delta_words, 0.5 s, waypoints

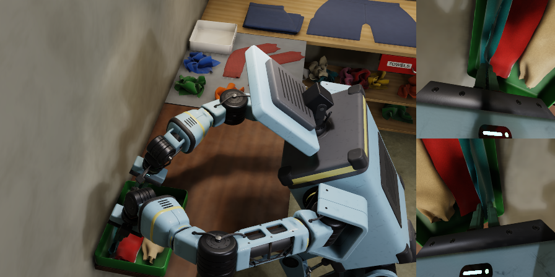R -202 1300 1195, -40 92 4, -90 -40 18, 10. L -241 1300 996, -39 92 11, 90 40 -17, 3. Base. Camera 1387, 2 67 75, 100 -3 0

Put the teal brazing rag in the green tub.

R right 31 down 37 near 6 tipnear 2 tipright 10 close 5 L right 31 down 38 near 6 tipnear 2 tipright 10 close 3 B500500500
